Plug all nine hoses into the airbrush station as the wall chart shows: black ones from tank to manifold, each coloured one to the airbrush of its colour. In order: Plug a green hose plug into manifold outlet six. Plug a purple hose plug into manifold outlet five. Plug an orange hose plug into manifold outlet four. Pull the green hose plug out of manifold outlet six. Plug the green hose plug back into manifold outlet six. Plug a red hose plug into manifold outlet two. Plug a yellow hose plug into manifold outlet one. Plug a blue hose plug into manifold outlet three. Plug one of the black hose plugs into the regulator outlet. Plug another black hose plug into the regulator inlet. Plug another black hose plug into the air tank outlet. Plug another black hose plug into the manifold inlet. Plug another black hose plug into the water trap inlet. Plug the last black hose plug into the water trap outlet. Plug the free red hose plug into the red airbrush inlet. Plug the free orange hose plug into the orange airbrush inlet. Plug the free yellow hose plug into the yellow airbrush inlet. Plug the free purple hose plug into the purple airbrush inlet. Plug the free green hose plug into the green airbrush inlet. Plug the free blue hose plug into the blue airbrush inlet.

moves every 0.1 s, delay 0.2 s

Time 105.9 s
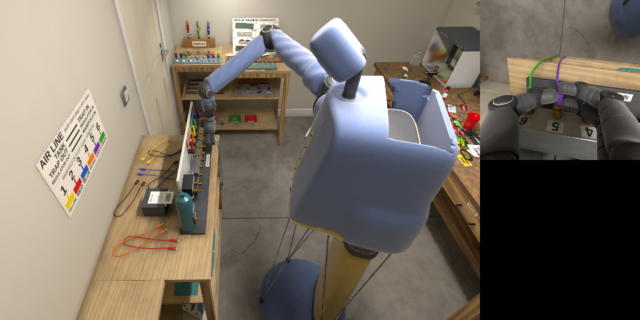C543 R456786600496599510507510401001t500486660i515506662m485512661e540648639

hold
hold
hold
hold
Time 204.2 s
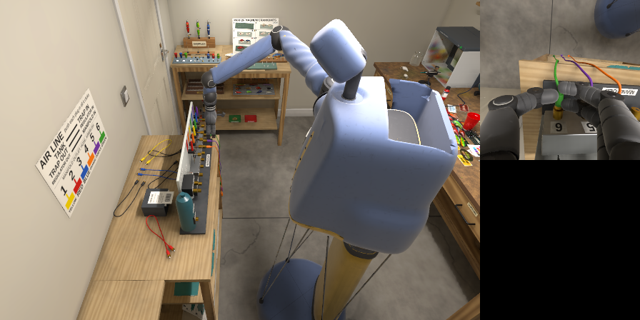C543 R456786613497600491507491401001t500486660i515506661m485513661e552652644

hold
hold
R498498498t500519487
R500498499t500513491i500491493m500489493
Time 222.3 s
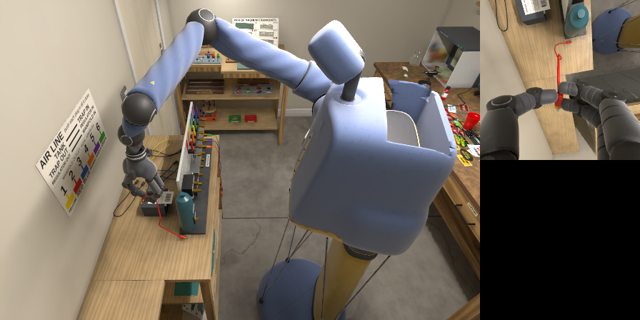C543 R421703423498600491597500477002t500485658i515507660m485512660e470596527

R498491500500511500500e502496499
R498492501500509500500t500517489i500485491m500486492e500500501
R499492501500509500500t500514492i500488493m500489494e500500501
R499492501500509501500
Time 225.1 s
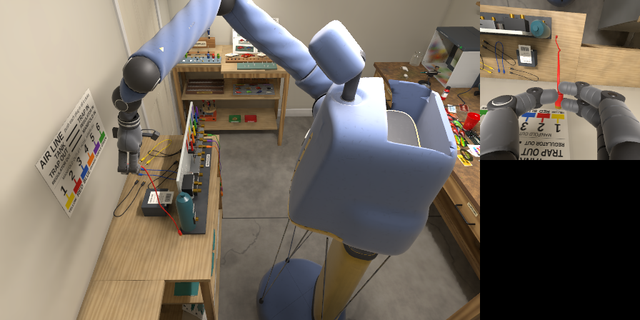C543 R414673431482598499504500400002t500485659i515506661m485512661e486570523

R502498498
hold
hold
hold
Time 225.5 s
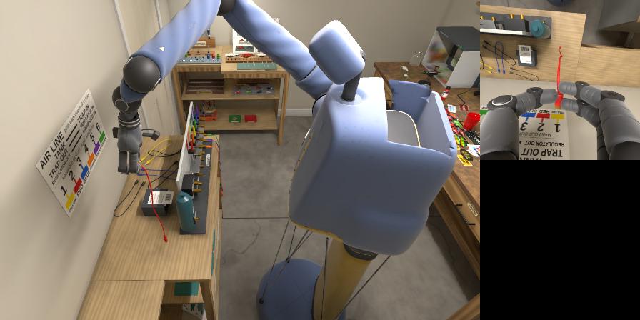C543 R415673430482598499504500400002t500485659i515506661m485512661e486569523

hold
hold
hold
hold
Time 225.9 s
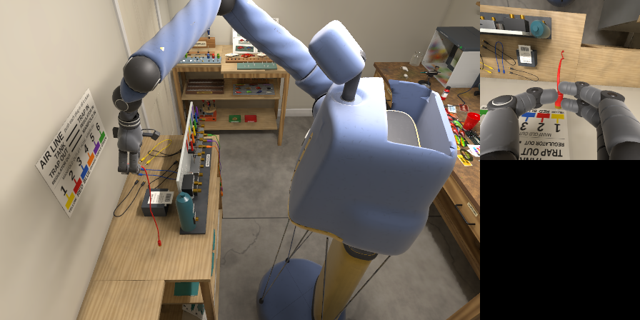C543 R415673430482598499504500400002t500485659i515506661m485512661e486569523

hold
hold
hold
hold
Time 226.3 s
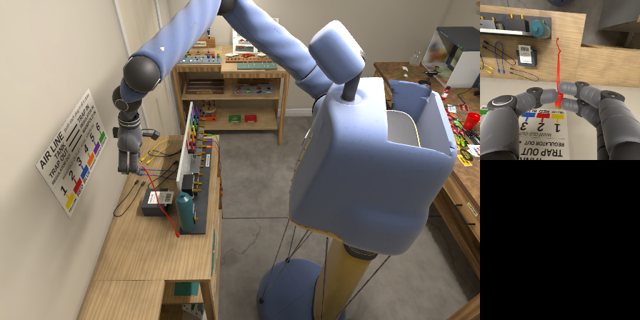C543 R415673430482598499504500400002t500485659i515506661m485512661e486569523

hold
hold
hold
hold
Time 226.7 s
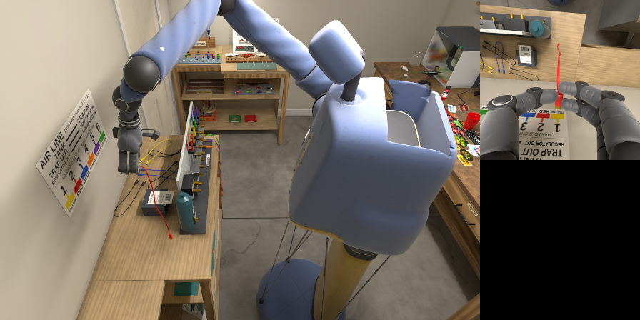C543 R415673430482598499504500400002t500485659i515506661m485512661e486569523

hold
hold
hold
hold
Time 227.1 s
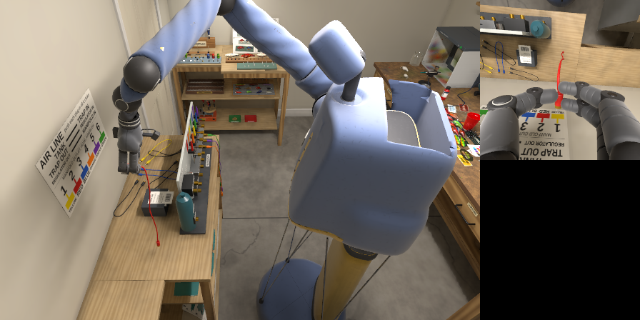C543 R415673430482598499504500400002t500485659i515506661m485512661e486569523

hold
hold
hold
hold
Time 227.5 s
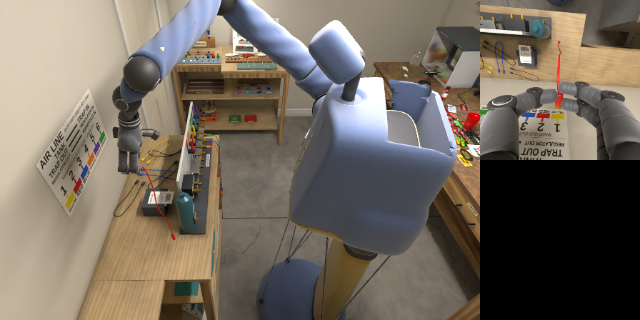C543 R415673430482598499504500400002t500485659i515506661m485512661e486569523

hold
hold
hold
hold
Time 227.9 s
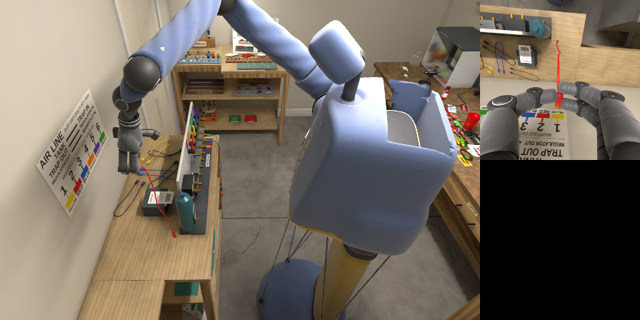C543 R415673430482598499504500400002t500485659i515506661m485512661e486569523

hold
hold
hold
hold
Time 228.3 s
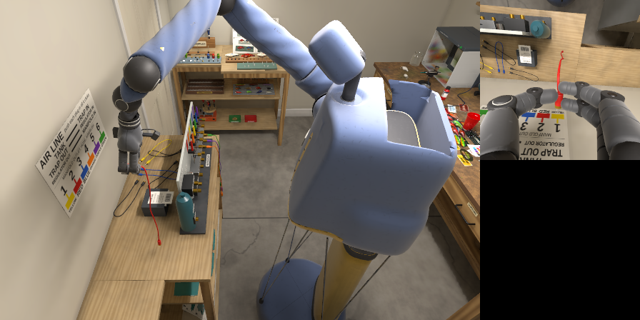C543 R415673430482598499504500400002t500485659i515506661m485512661e486569523

hold
hold
hold
hold
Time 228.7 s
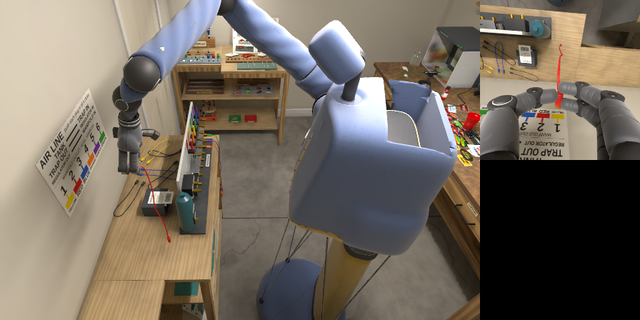C543 R415673430482598499504500400002t500485659i515506661m485512661e486569523

hold
hold
hold
hold
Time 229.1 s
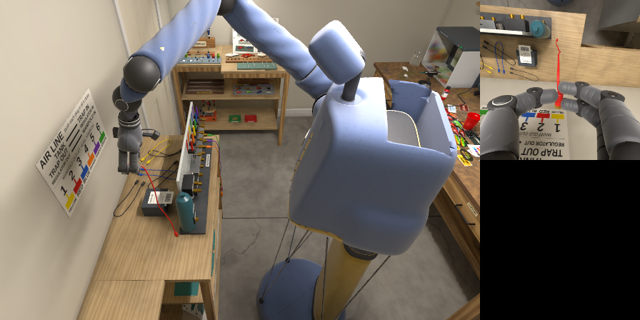C543 R415673430482598499504500400002t500485659i515506661m485512661e486569523

hold
hold
R507499498
R514499497
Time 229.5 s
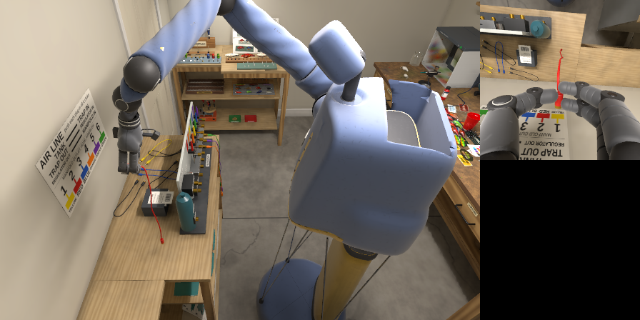C543 R415673430482598499504500400002t500485659i515506661m485512661e486569523

R522499495
R529499494
R535499494
R539499493501500499500e506494505
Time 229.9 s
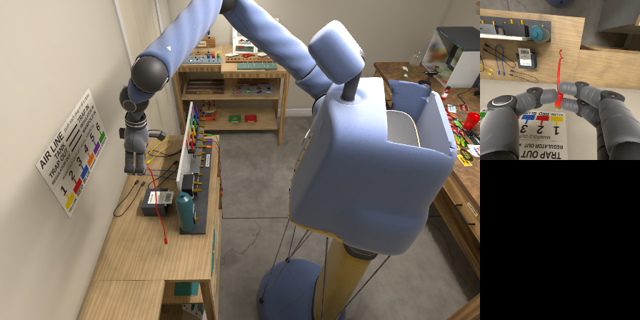C543 R420673430482598499504500400002t500485659i515506661m485512661e487569525

R544499493t500515490i500486491m500487492e507493505
R550500493500500498500t500517489i500485491m500485492e506495508
R556500499t500519488i500484490m500484491e507496515
R560500507500500498500t500520487i500483489m500483490e509495521
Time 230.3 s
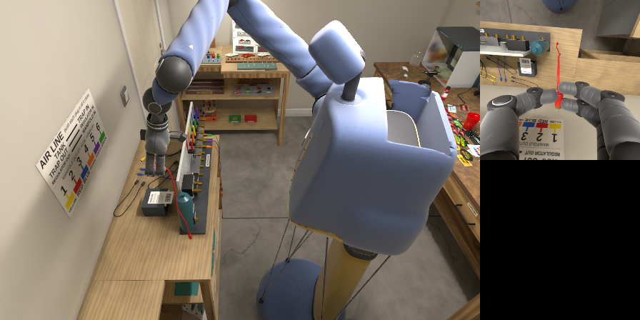C543 R438673428482598500504501400002t500485659i515506661m485512661e490566528

R559501517e510496528
R555502526500500498500e511498534
R549502531500500497500e512501538
R544502534500500496500e514502539
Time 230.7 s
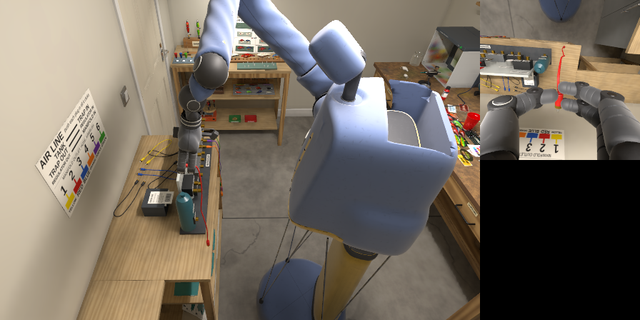C543 R462674434482598500504500400001t500485660i515506661m485512661e494563536

R540503539e516504544
R537504546501500497500e519506550
R531504556501500497500e525510560
R524504565501500496500e531514568
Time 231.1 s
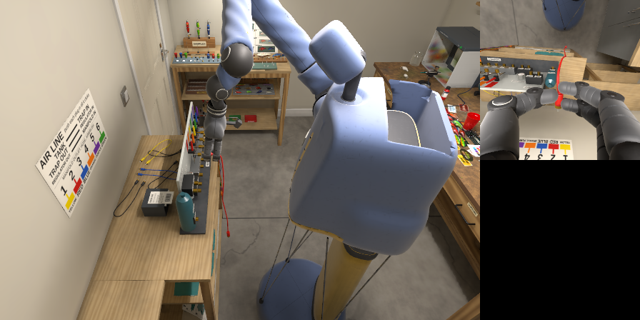C543 R479675450485599499504500400001t500485660i515506661m485512661e500563553

R515505571e536518571
R509505574501500497500e541521571
R504505574501499497500e544525569
R501505573501500497500e546527564
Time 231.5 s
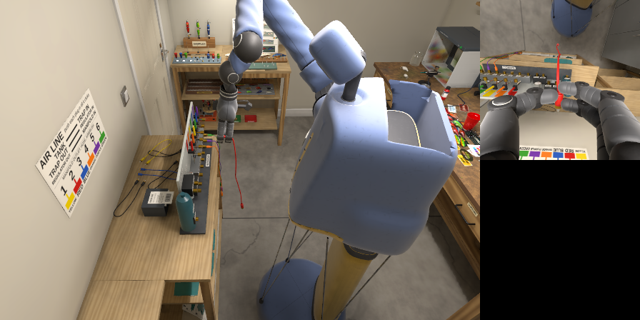C543 R487678479488599499504500400001t500485660i515506661m485512661e512568580

R501509574501500497500e548530560
R501513576e551533556
R501520573502500498500e554520543
R501528567e555503527
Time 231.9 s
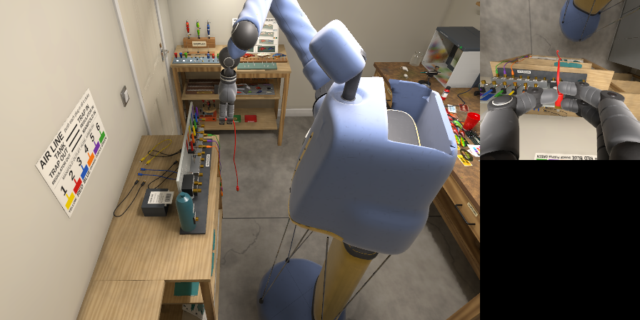C543 R487681510491600499505499400001t500485660i515506661m485512661e531579608

R501534557503500499500e541506521
R501538550503500499500e526522523
R500543544e516534525
R500549541e511539523
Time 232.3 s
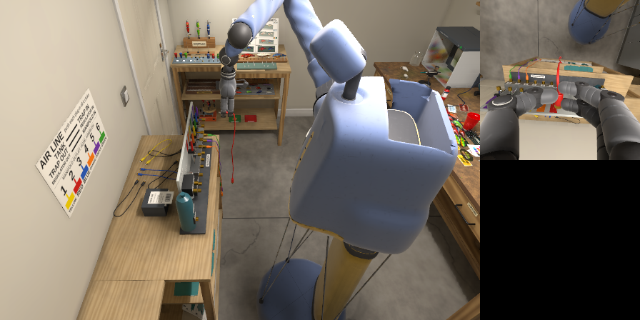C543 R486694537494600500505500400001t500485660i515506661m485512661e550584623

R501555535502500500500e506539521
R501562530502500500500e499540517
R500568522503500500500e489541514
R499574514e481543510
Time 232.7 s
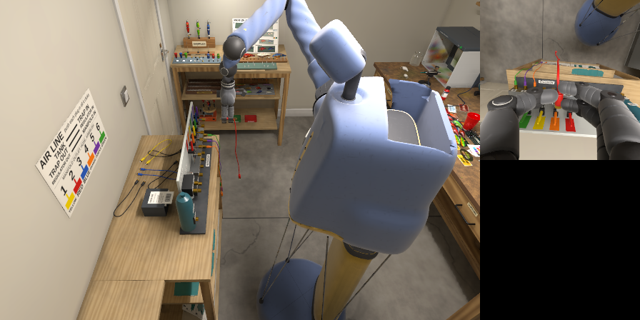C543 R485715554495600501505501400001t500485660i515506661m485512661e555598632

R496574507502500500500e476542506
R493571504e475539503
R489564501
R486557500501500502500
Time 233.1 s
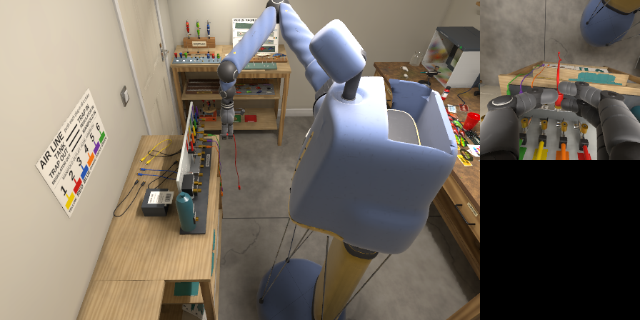C543 R484746560497600504505504400001t500485660i515506661m485512661e546614635

R486550500e475531495
R487543500501500501500e479527496
R489538499501500501500e488535501
R490535499e496547505
